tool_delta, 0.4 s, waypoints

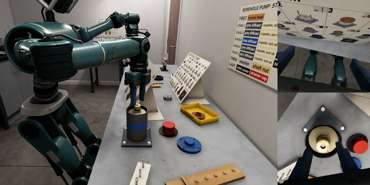R 0 275 610, -1 100 0, 57 1 82, 47. L -33 176 951, 0 100 0, 1 0 -100, 110. Base. Camera 457, 1 37 93, 100 -1 0

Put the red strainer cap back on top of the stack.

R470545489500500431523 L500500500 B500500500
